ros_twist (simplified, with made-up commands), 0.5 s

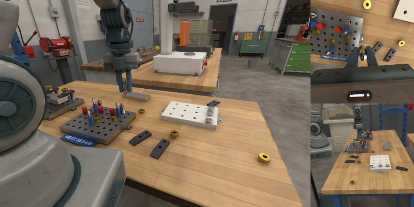R 414 -62 159, 1 -1 -100, 2 -100 1, 19. Base. Camera -71 -238 342, 89 13 -44, 13 -99 -3

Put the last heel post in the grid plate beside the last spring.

twist: {linear: {x: -0.110, y: 0.217, z: -0.015}, angular: {x: -0.01, y: 0.00, z: 0.07}}
gripper: {position: 0.000}
cmd_vel: {linear: {x: 0.000, y: 0.000}, angular: {z: 0.000}}
